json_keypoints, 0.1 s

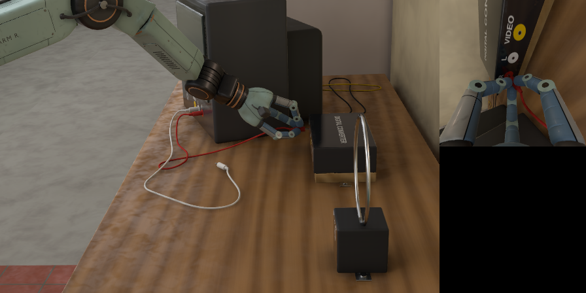R 645 467 59, 83 15 -53, -55 29 -78, 6, tips 0 -10 143, 11 4 144, -11 4 144. Base. Camera 589 -998 569, -8 93 -35, 100 7 -6
{"arm": {"points": [544.8, 448.7, 122.5, 652.0, 462.7, 68.8, 637.5, 470.4, 48.3], "thumb": [0.0, -9.6, 142.8], "index": [11.2, 4.2, 144.4], "middle": [-11.0, 4.3, 144.4]}, "base": [0.0, 0.0, 0.000]}

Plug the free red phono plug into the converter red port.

{"arm": {"points": [547.7, 440.9, 119.9, 653.1, 461.4, 65.4, 642.0, 468.8, 50.5], "thumb": [0.0, -9.7, 143.1], "index": [4.0, 2.6, 141.4], "middle": [-4.2, 2.5, 141.5]}, "base": [0.0, 0.1, 0.000]}
